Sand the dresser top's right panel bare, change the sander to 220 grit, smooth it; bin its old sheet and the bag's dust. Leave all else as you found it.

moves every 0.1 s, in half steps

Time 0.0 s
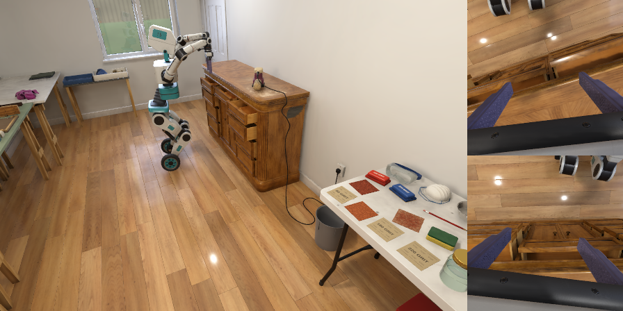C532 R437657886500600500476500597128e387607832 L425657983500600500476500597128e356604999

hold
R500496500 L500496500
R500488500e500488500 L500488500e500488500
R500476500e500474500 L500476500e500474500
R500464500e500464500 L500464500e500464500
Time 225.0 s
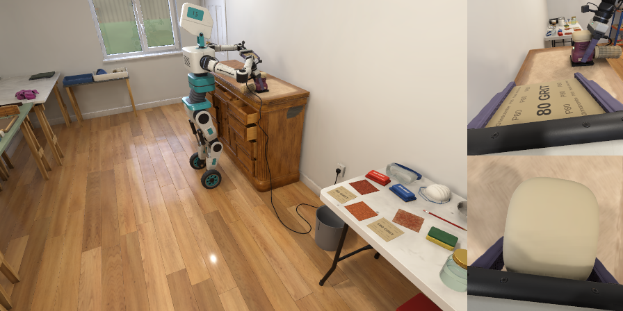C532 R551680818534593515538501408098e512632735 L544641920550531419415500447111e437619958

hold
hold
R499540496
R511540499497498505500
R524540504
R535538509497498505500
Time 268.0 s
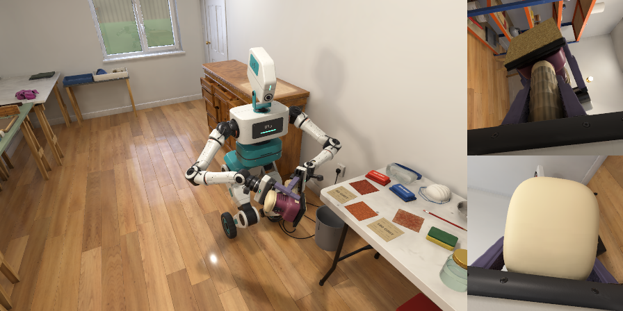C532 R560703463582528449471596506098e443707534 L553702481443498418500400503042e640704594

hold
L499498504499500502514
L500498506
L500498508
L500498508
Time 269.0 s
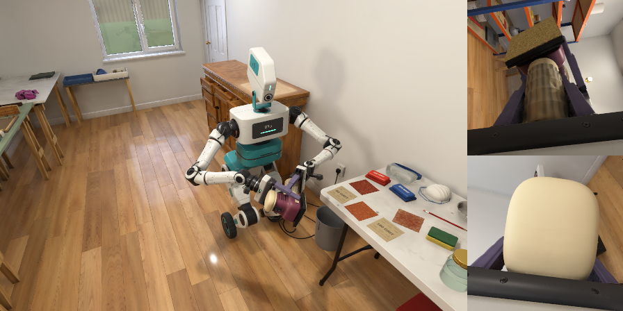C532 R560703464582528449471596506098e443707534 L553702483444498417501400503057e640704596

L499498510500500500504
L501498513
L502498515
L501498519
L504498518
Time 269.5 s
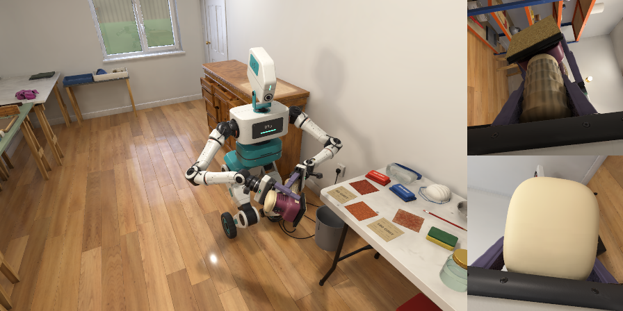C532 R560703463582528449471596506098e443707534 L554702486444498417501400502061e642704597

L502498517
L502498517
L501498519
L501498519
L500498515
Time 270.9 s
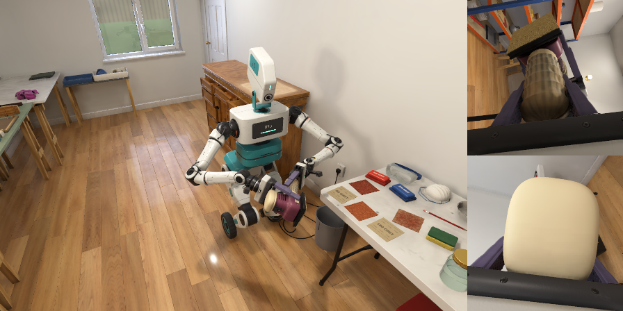C532 R560703464582528449471596506098e443707534 L554702490443498418500400503061e644704600

hold
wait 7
L499498502500500500521
hold
hold
hold
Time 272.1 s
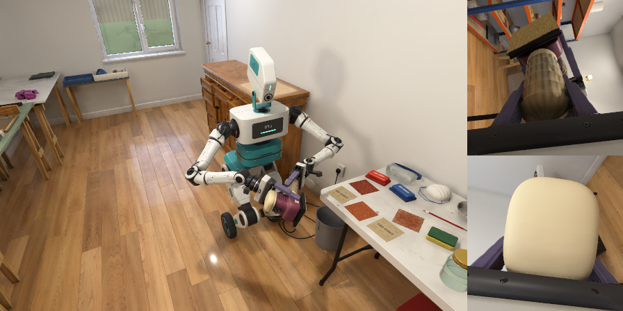C532 R560703463582528449471596506098e443707534 L554702489443498418500400502061e644704600

hold
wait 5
L502500501
hold
hold
hold
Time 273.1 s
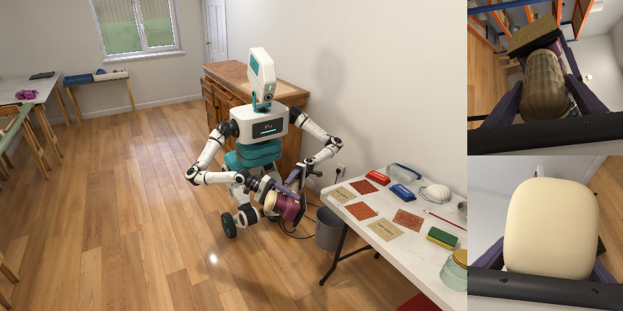C532 R560703463582528449471596506098e443707534 L554702489443498418500400503082e644704600

L498498491500498500500
L498496483500498500497
L497496481
L495496478
L498496477500498500500
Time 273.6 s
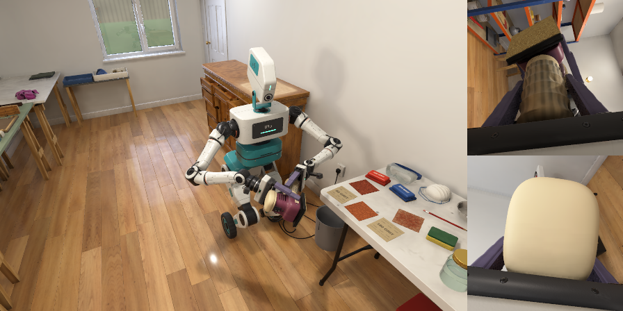C532 R560703463582528449471596506098e443707534 L554702484444498417500400502079e642704597

L497496479
L497498489
hold
L499498502
hold
L499498502500500500461
L502500501
L504502501
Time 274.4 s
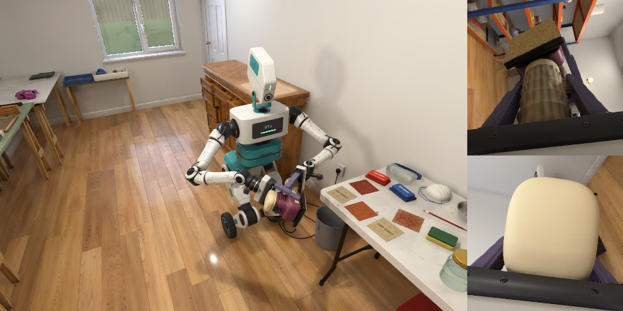C532 R560703463582528449471596506098e443707534 L553702482444498417500400502079e640703595

hold
hold
hold
hold
hold
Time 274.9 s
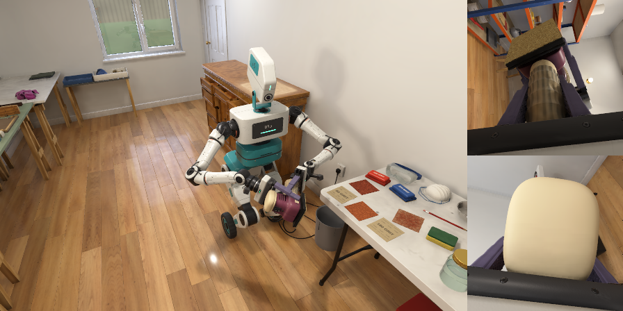C532 R560703463582528449471596506098e443707534 L554702482444498417500400502047e640704595

hold
hold
hold
hold
L499500504500500500494
L500498506
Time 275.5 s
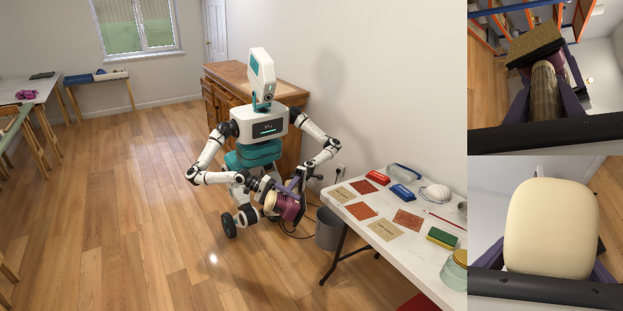C532 R560703463582528449471596506098e443707534 L554702482445498417500400502042e640704595

L500498508
L500498508
hold
hold
L499498502
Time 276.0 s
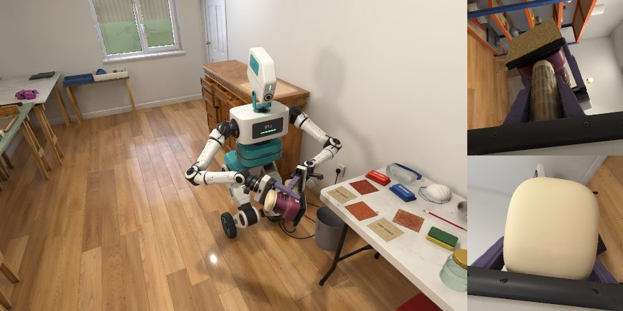C532 R560703464582528450471596506098e443707534 L554702482444498417500400502040e641704596

hold
hold
hold
L499498502500500500500
hold
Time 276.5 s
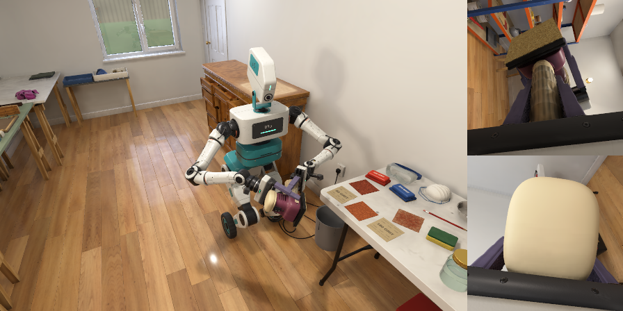C532 R560703464582528450472596506098e443707534 L554702482444498417501400502039e640704596

hold
hold
L499498502500500500505
hold
L501500504501498498500
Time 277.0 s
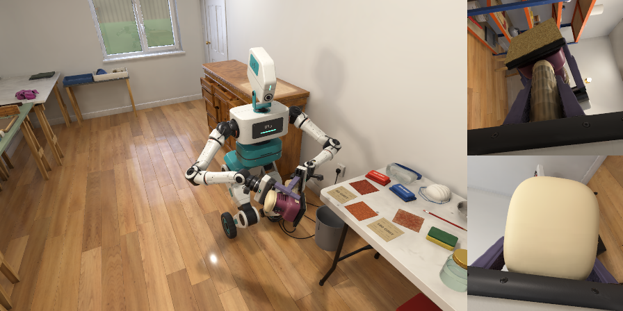C532 R560703464582528450471596506098e443707534 L554702482444497417502400502039e640705596

L500500506
hold
hold
hold
hold
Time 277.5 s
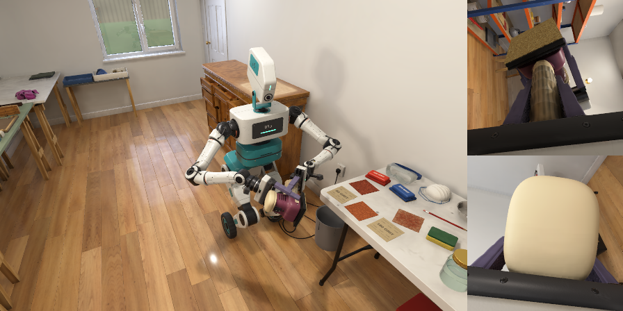C532 R560703464582528450471596506098e443707534 L554702482444497417501400503044e640705596

L501500502501500498505
L501498502
L501498504500500500503
L500498506
L500500506500500500503
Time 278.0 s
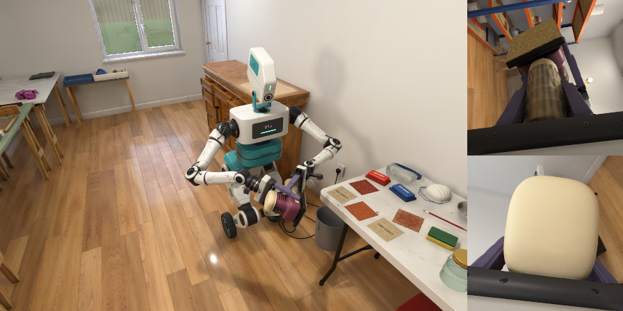C532 R560703464582528449471596506098e443707534 L554702483444498417501400502053e641704596

L500500506
L500498506
L502498509
L502498509498500499505
L500500508
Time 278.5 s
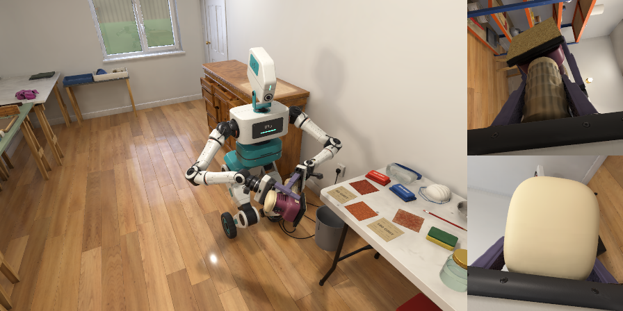C532 R560703463582528449471596506098e443707534 L554702484444497417501400503061e642705597

L500498508500500500500
L500498508
L502498509
L501498513500500500497
L502498517
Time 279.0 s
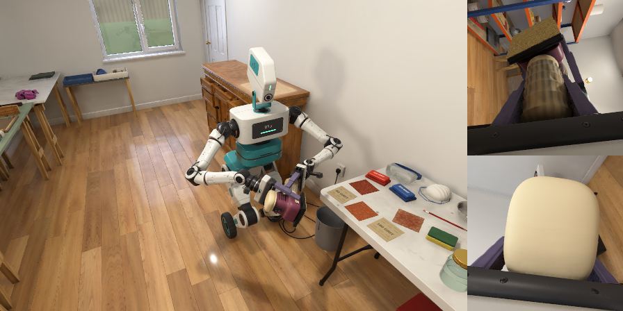C532 R560703464582528450471596506098e443707534 L555702486445498417501400502062e643705598

L501498519500500500509
L503500519
L502500523
L502498525
L504498518
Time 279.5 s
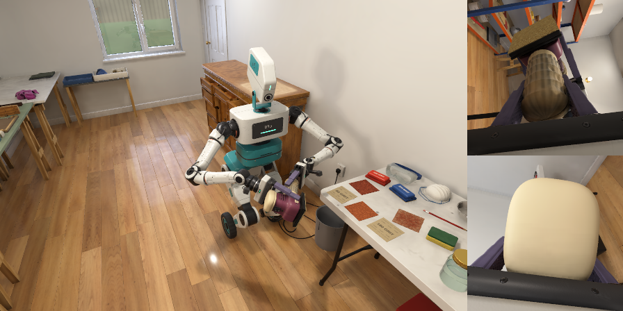C532 R560703463582528450472596506098e443707534 L555702491444498417501400502062e645705601

hold
hold
hold
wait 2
L499498502500500500521
hold
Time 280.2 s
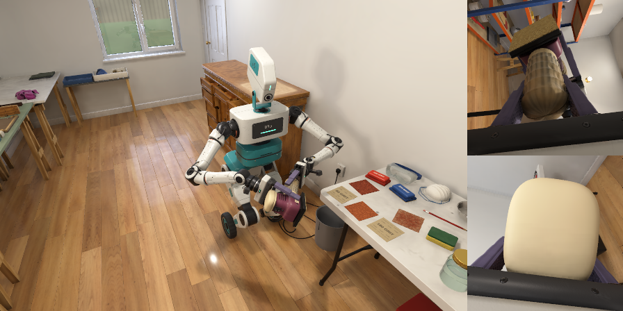C532 R560703463582528450471596506098e443707534 L555702491444498417501400502061e645705602

hold
hold
hold
hold
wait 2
L498498491
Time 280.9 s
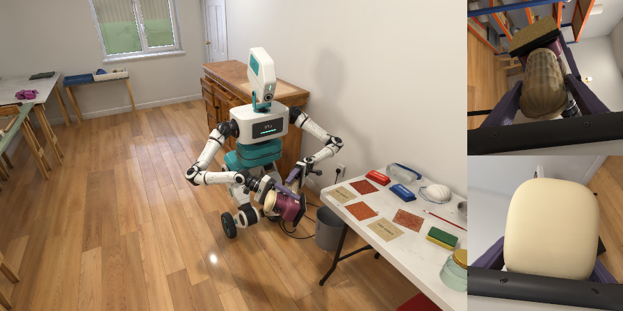C532 R560703463582528449471596506098e443707534 L555702491444498417501400502082e645705602

L495498480500500500497
L493498478
L495498478
L495498478
L495498478501500498500
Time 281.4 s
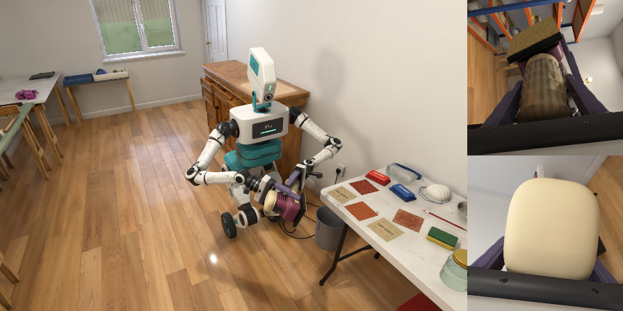C532 R560703463582528449471596506098e443707534 L554702485444498417501400502079e642704597

L495498478
L495498478
L497498487
hold
hold
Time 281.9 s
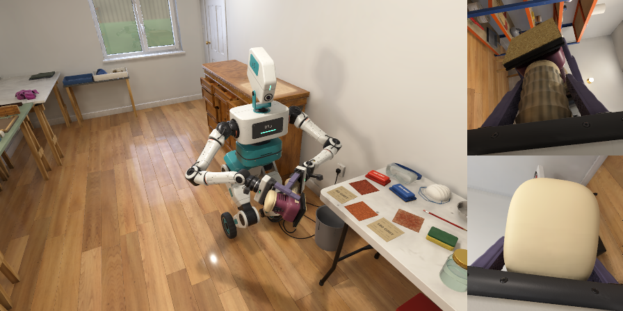C532 R560703463582528449471596506098e443707534 L553702481444498417500400502079e640703594

hold
L499502502498500499461
L499504502
hold
hold
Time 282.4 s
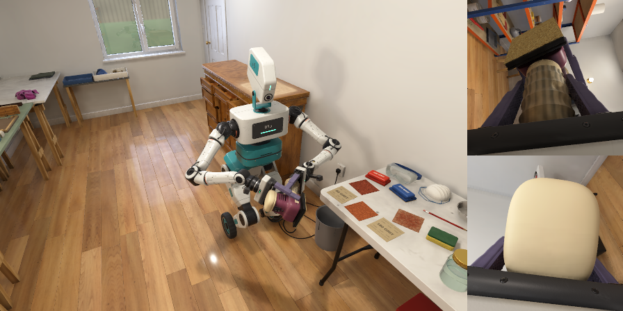C532 R560703463582528449471596506098e443707534 L553702481444498417500400503074e639704594

hold
hold
hold
hold
hold
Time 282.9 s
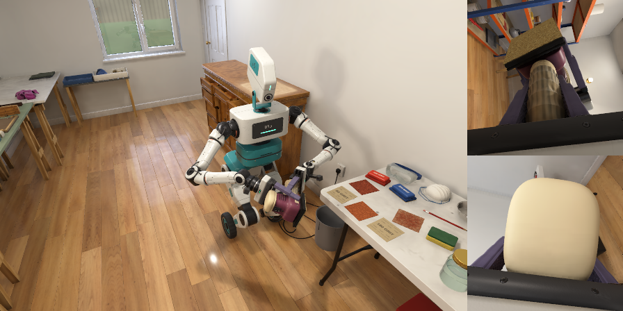C532 R560704463582528449471596506098e443707534 L553702481444498417500400503045e639705594

hold
hold
hold
L501500504502500501513
L500500506
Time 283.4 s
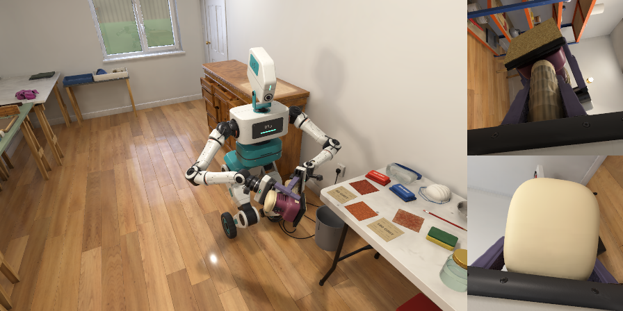C532 R560704464582528449471596506098e443707534 L553702481444498417500400503042e639705595

L500500508
L500500508
L500500508
L500496506
L500496506
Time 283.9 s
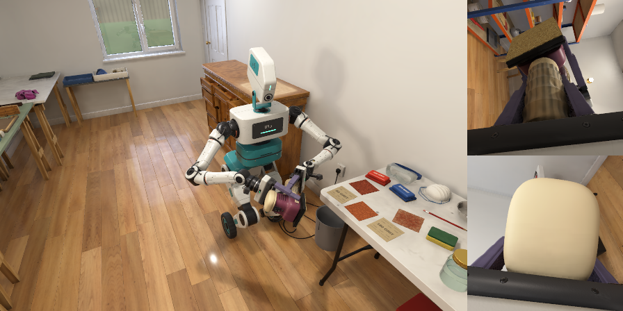C532 R560703463582528449471596506098e443707534 L553702482444498417500400502056e640704595

L500498506
L500498506
L500498508500500500505
L501500513
L502500515
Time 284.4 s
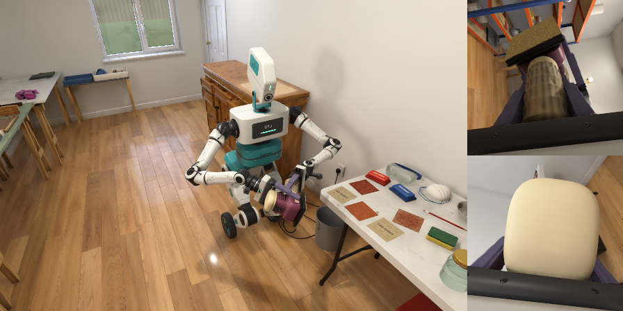C532 R560703464582528450471596506098e443707534 L554702484444498417500400503057e641705596

L504500518
L504498518
L502498517
L502498517
L502498517
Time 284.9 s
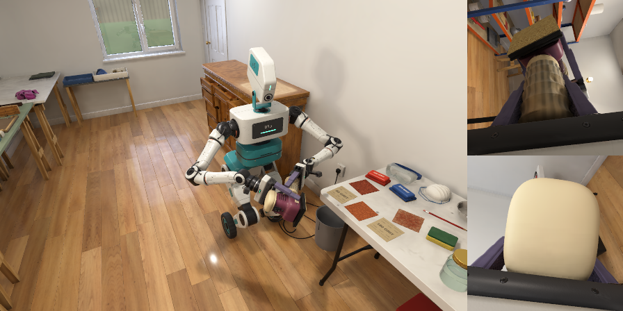C532 R560703463582528449471596506098e443707534 L554702489444498417500400502061e643705599

L502498515
L502500509
hold
hold
hold
L537494526500502500490
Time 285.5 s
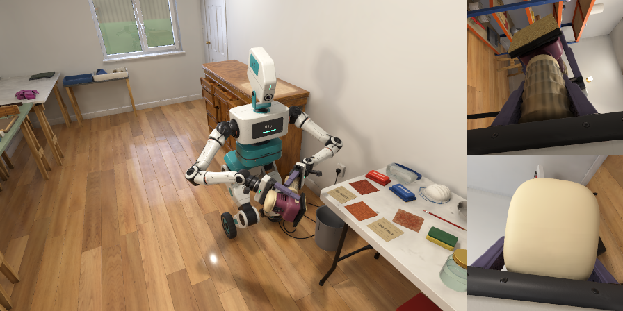C532 R560703463582528449471596506098e443707534 L555702491444498417500400502061e644705600

L576490551500502500490
L591486557499500502490
L590480551498500506500
L592474545496498507500
L595470541496494507490
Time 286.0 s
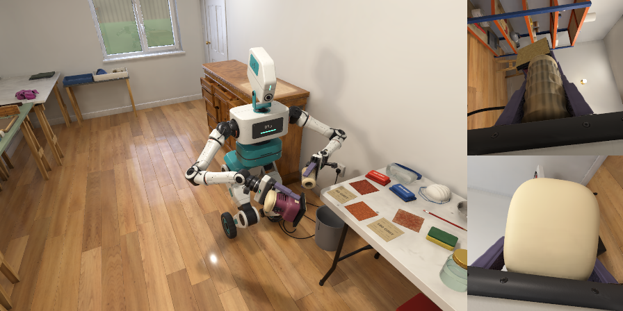C532 R560703463582528449471596506098e443707534 L580698504446495416504400503053e657703622

L595468539496494509490
L595464539496494509500
L596466537496494509500
L594464537496494509500
L596466537495494511500
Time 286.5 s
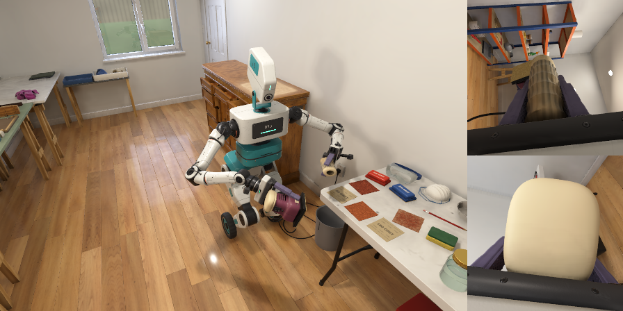C532 R560703463582528449471596506098e443707534 L607689515451488413512401507046e660702643

L596466537495494511500
L593468539496494509500
L588472544496494509500
L577486553495494513500
L565500560495496519500
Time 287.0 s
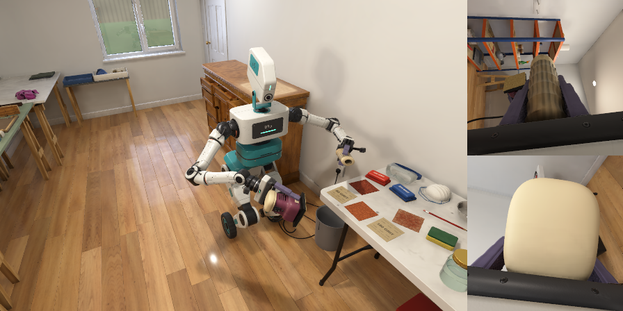C532 R560703463582528449471596506098e443707534 L630683527458480412523403511046e659700660

L546516570494498523500
L534526577493498525500
L528534584493498527500
L526540590492498529500
L526544591492498531500
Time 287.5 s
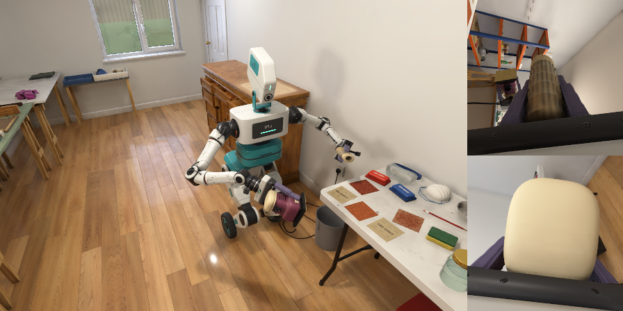C532 R560703463582528449471596506098e443707534 L639692549466466412545412516046e648706680

L525544593490498530500
L525544593490500529500
L525544593492500529500
L525544593492500529500e451502545
L527546594492498529500e455500538
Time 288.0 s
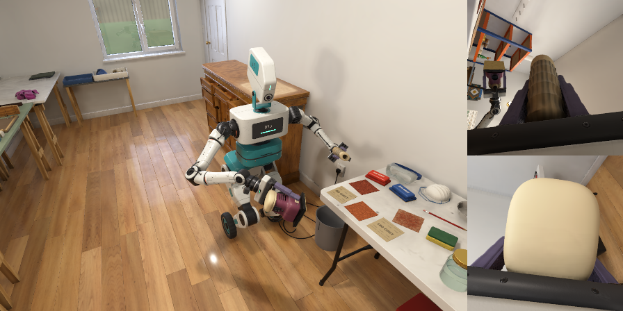C532 R560703463582528449471596506098e443707534 L646704575478453415567429522046e632710695

L528546592492498531500
L526548590492500531500
L525558579494498530500
L523568568497494528500
L523580556501492529500
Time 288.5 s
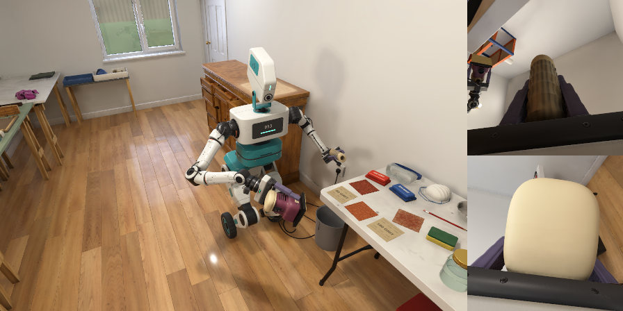C532 R560703463582528449471596506098e443707534 L653720596496446416583451527046e621712701

L522592543507490529500
L522598535509488529500
L521602530509488529500
L520602528509490527500
L520602528511490528500
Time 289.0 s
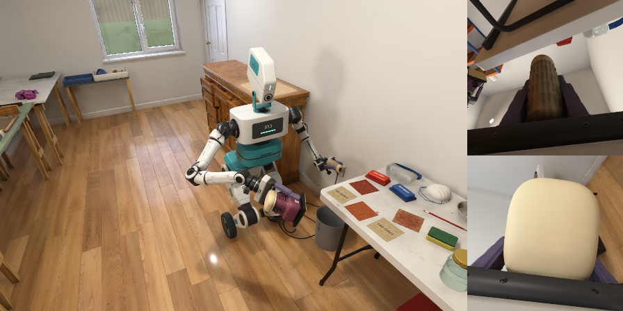C532 R560703463582528449471596506098e443707534 L659748605518455413590473533046e613720699

L522604528511488528500
L520602528511488528500
L511568520508492519500
L504524507
hold
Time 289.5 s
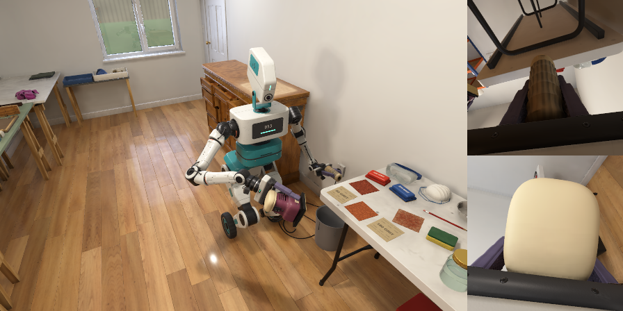C532 R560703463582528449471596506098e443707534 L662766610531464412591485538046e610727694

hold
L504542499513498514500
L507586498524496525500
L507600498526496527500
L505598495526496527500
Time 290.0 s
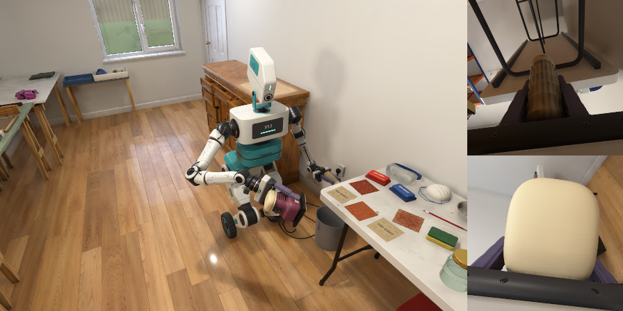C532 R560703463582528449471596506098e443707534 L664783609537485409592495539046e610728693

L505592495529496524500e512500495
L503588497532496521500
L503584495532498521500
L503580495532498521500
L505574495534496519500
